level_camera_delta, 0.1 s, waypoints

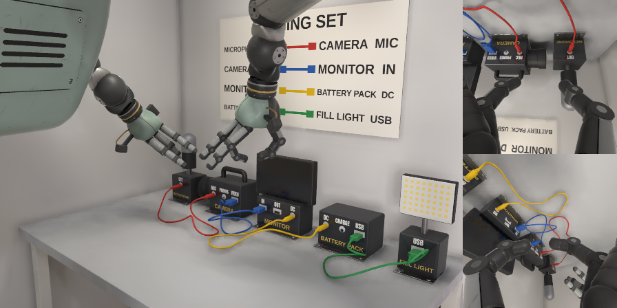R 45 192 893, -10 97 24, -92 0 -39, 23, tips 0 -21 129, 23 103 129, 0 20 131, -23 103 129. L -166 221 1125, 52 74 44, -64 -1 77, 54, tips 0 37 145, 23 -101 130, 0 -35 147, -23 -102 129. Base. Camera 395, 0 20 98, 100 0 0

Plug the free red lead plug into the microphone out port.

done
